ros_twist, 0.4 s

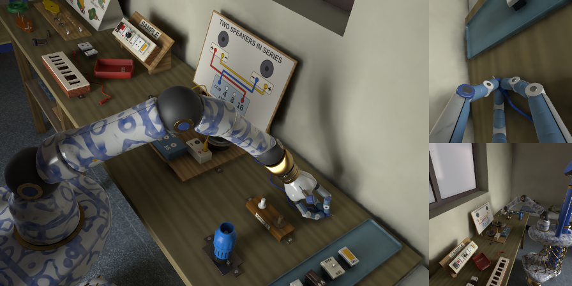R 584 -492 16, 27 -68 -69, -25 64 -73, 8, tips 0 -12 147, 11 2 145, -12 3 145. Base. Camera -201 -609 850, 64 41 -65, 59 -80 8

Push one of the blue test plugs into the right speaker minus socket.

twist: {linear: {x: 0.000, y: 0.000, z: 0.006}, angular: {x: 0.00, y: 0.00, z: 0.00}}
gripper: {position: 0.000}
thumb: {thumb_x: 0.000, thumb_y: 0.004, thumb_z: -0.003}
index: {index_x: 0.000, index_y: 0.000, index_z: 0.000}
middle: {middle_x: 0.000, middle_y: 0.000, middle_z: 0.000}
cmd_vel: {linear: {x: 0.000, y: 0.000}, angular: {z: 0.000}}
